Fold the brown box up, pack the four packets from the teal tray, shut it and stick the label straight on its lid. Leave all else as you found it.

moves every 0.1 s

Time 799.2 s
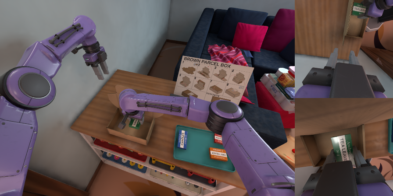C548 R482655348507598518595499470054e556590309 L446606381514599491468496405038e432553302 E498548

R442527525e420513480
R463539516e443517479 L500500500
R483544508e466519482
R498546503e484520486
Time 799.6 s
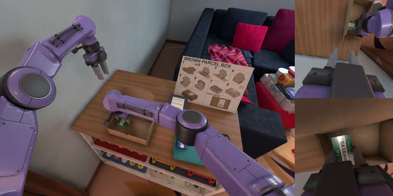C548 R467664354508598518595499468054e534595302 L446606381514599491468496405038e433553302 E498548

R503545502e486519486
R503536501e488515489
R501525501
hold
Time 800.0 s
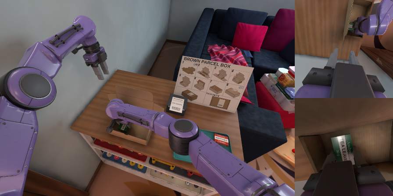C548 R466679355507598519595500468054e528600298 L446606381514599491468496405038e432553302 E498548

R501505501501500500511
R502501501
R502501501500500500500
hold
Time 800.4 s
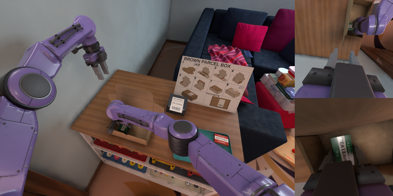C548 R466680355507598520595500468065e528601298 L446606381514599491468496405038e432553302 E498548

hold
hold
hold
R500488500
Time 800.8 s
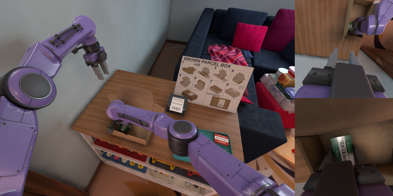C548 R467680355507598519595500468065e528601298 L446606381514599491468496405038e432553302 E498548

R500473500
R500450499
R504438495e528476521
R526449490e551482523
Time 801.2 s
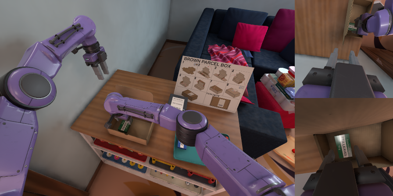C548 R467664354506598520595500468065e535595303 L446606381514599491468496405038e432553302 E498548

R553472484499499500500e573491522
R575493480499498500500e589496516
R582500477e591497506
R583502477499498499500e586497496
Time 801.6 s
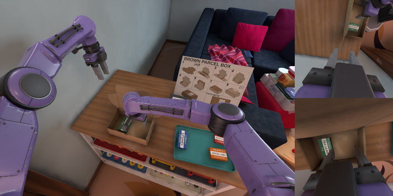C548 R491660348505598520596501470065e562592309 L446606381514599491468496405038e432553302 E498548

R581502477e582497487
R580504477499498499500e578498479
R581506477499498499497e576498471
R582508477e573496464
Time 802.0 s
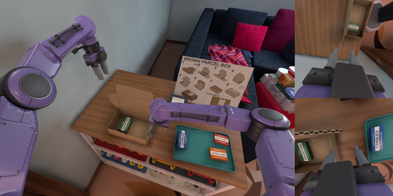C548 R519661340505598521596501473062e591591303 L446606381514599491468496405038e432553302 E498548

R582509477499499499500e569495457
R581511476499499499500e565494450
R576511477499498499500e556493448
R554508484e537493462
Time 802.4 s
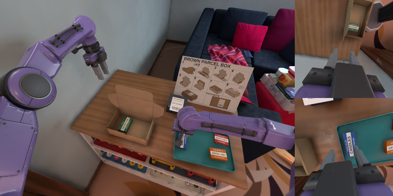C548 R546664332505598520597500475062e614590287 L446606381514599491468496405038e432553302 E498548

R528504492e518496480
hold
hold
hold
